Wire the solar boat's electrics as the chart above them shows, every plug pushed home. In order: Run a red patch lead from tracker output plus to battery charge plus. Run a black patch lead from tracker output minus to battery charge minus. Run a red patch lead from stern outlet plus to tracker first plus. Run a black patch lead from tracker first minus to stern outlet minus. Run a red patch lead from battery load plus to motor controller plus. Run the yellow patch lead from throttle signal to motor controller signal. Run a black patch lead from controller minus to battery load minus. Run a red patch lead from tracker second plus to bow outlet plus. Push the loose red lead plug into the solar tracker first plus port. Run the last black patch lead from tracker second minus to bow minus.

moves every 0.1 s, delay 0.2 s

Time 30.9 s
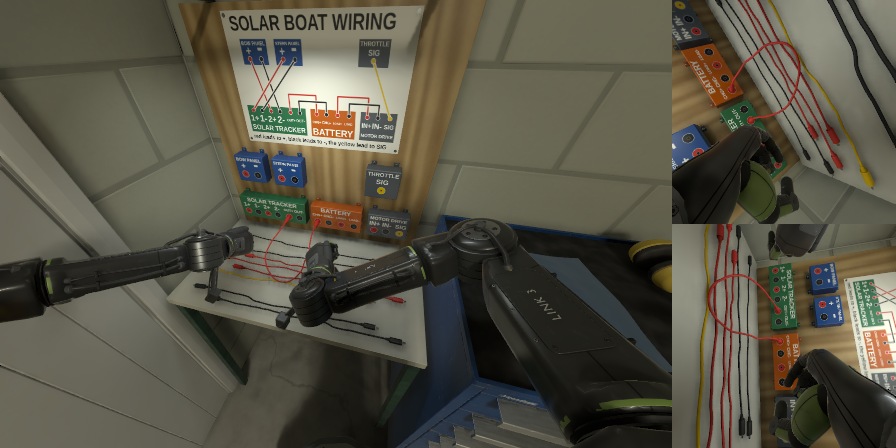C539 R497617351551567554449474582010t518529606i518565608m506544574r490540566l479539560e558567313 L421617370435544562424463447011t518471607i517435608m506457574r490460566l478461560e382559281 E498539

hold
Le498508497
L501499499e498520495
Le498523494
Le499523494
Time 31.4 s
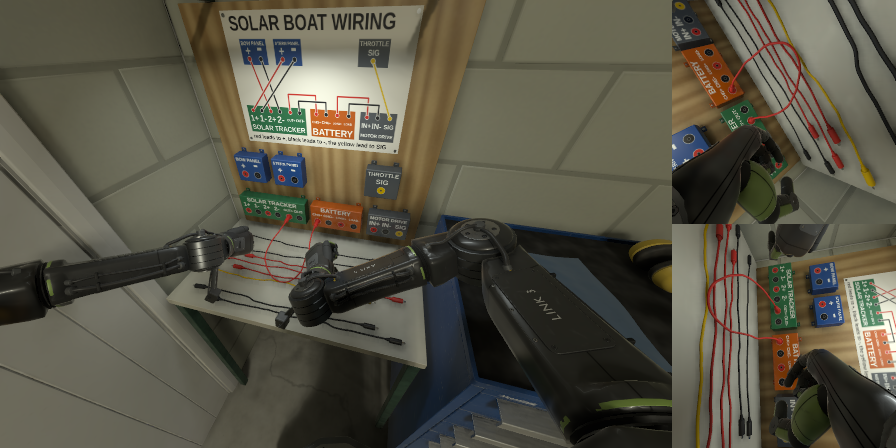C539 R497617352551567554449473582010t518529606i518565608m506544574r490540566l479539560e558567313 L421617370435544562424462447011t518471607i517435608m506457574r490460566l478461560e382561280 E498539

L501499499500500500500e501526494
Le502526494
Le503525494
Le504525494
Le506525495
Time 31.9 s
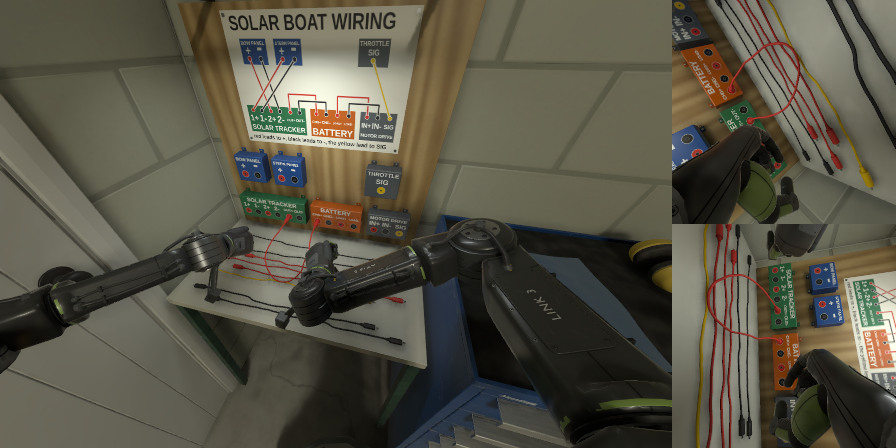C539 R497617352551567554449473582010t518529606i518565608m506544574r490540566l479539560e558567313 L421617370435544562424462447011t518471607i517435608m506457574r490460566l478461560e381574276 E498539

Le507525495
L502499499e509526495
Le511527494
L501499498500500500500e513527494
Le515528495
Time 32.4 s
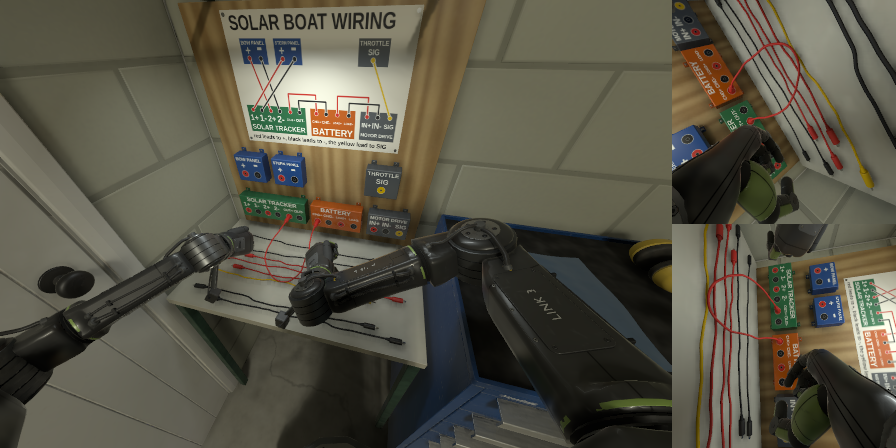C539 R497617352551567554449473582010t518529606i518565608m506544574r490540566l479539560e558567313 L421617370435544562424462447011t518471607i517435608m506457574r490460566l478461560e384588273 E498539

L501499499e517528495
Le520528496
Le523528496
Le526528496
L502499499500499500500e528525497
